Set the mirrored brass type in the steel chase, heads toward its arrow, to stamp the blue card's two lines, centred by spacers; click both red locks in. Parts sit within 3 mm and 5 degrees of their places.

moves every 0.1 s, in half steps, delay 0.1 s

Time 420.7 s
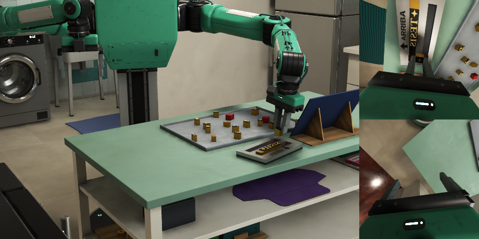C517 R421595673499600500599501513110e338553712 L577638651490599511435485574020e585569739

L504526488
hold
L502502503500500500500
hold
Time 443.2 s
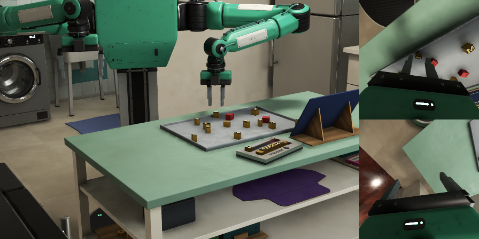C517 R421595673500600500599500513110e338553712 L531639739500600500599500484034e612563781

L498530501
L498524501
L500516503
hold
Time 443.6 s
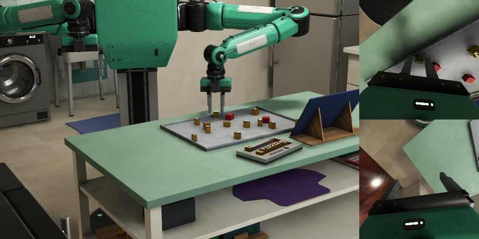C517 R421595673500600500599500513110e338553712 L531646739500600500599500484034e611566779

L498500501
hold
hold
L500498503500500500466
hold
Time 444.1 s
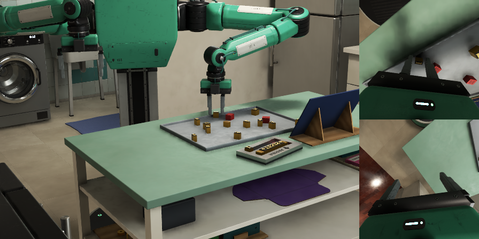C517 R421595673500600500599500513110e338553712 L531647739500600500599500484034e611566779

hold
L498500501
hold
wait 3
L498494501
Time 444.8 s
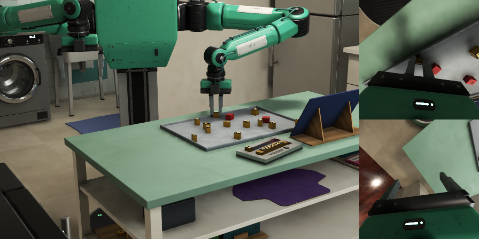C517 R421595673500600500599500513110e338553712 L531647739500600500599500484020e611566779

L500474500
L503452491
L511446456500508497500
L519454419499516496500e488474462
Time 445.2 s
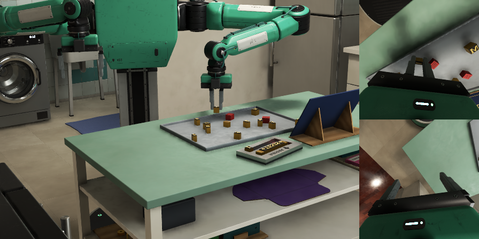C517 R421595673500600500599500513110e338553712 L532640737500600500599500483020e612564780

L525470395499520496500e480476450
L528486386499522496500e479482446
L528494383497522495500
L528496383497522495500
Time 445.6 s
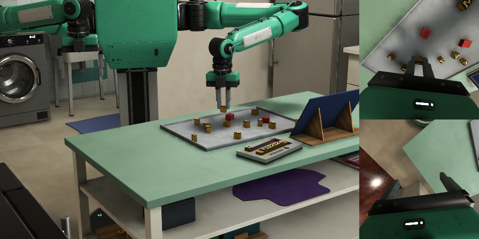C517 R421595673500600500599500513110e338553712 L538635713503600500595497468020e608560771

L528498383497522495500
L528498383497522495500e465496439
L530498382495522493500e462498439
L529498380494522495500e455498436
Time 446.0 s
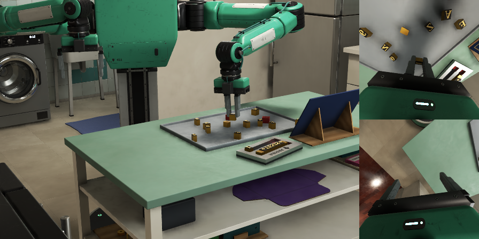C517 R421595673499600500599501513110e338553712 L544635687506600498588493453020e601559758

L527498381495522496500
L528496383495522496500
L527500388495520496500
L526506397495518496500e442512438
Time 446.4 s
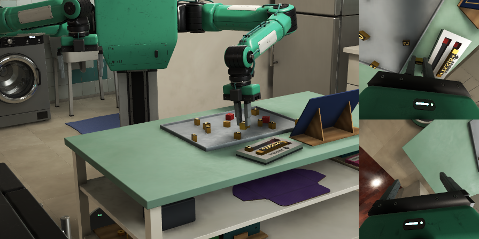C517 R421595673500600500599500513110e338554712 L550635660508600494579490439020e591559745

L522512412495516496500
L515518431495514496500
L510526459
L506528481499504498500
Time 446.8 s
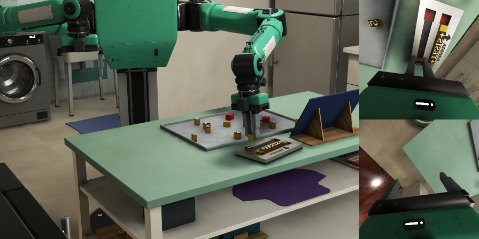C517 R420595673500600500599500513110e338553712 L554639642509599491571487431020e580562734

L502518496499502498500
hold
hold
hold
